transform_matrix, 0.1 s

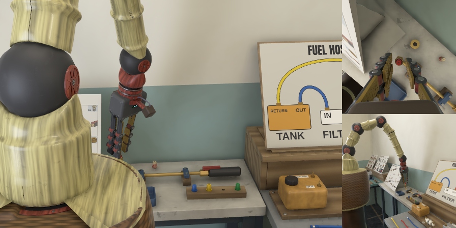R 594 -75 118, 17 20 -97, 74 -68 0, 28. Camera -774 -200 748, 93 -1 -36, -2 -100 -1
matrix: 0.653 0.737 0.173 0.594 0.711 -0.675 0.195 -0.075 0.261 -0.005 -0.965 0.118; gripper: 0.028

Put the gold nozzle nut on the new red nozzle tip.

matrix: 0.622 0.766 0.163 0.598 0.741 -0.643 0.194 -0.085 0.253 0.000 -0.967 0.140; gripper: 0.041
